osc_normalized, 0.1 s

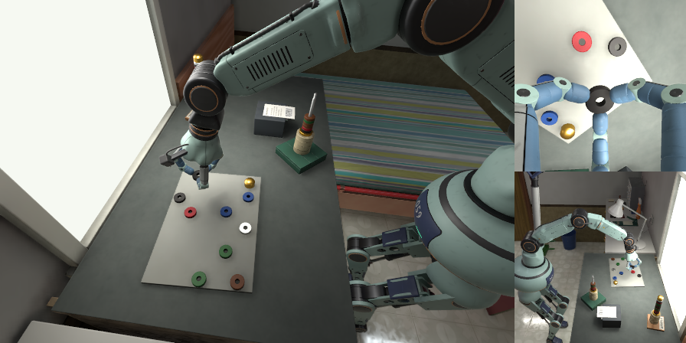R 661 98 106, 20 3 -98, 52 -85 8, 26, tips 0 -21 132, 18 10 132, -18 11 132. Base. Camera 445 460 573, 12 -66 -74, -97 -24 5

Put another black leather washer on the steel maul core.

[-0.087, -0.100, 0.083, 0.000, -0.001, -0.021, 0.84, 0.000, 0.000, 0.000, 0.000, 0.000, 0.000, 0.000, 0.000, 0.000, 0.000, 0.000, 0.000]
